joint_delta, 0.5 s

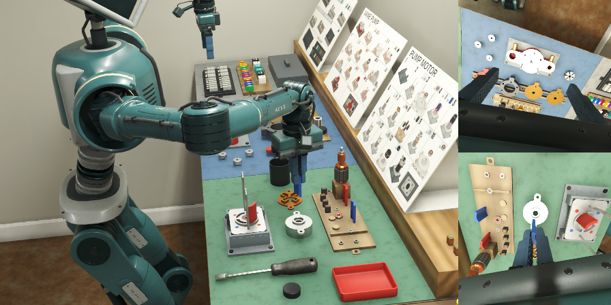R joints 107 56 -111 105 98 -81 -56, 451 -272 153, 1 1 -100, -98 -22 -1, 7. L joints 0 116 18 120 -59 91 -146, 327 349 303, 0 0 -100, 0 100 0, 110. Torso joints 428. Base. Camera 153 -1460 845, 10 89 -45, 98 -15 -8

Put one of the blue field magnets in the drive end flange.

R516577525730483473476499 L500500500500500499500500 B500500500
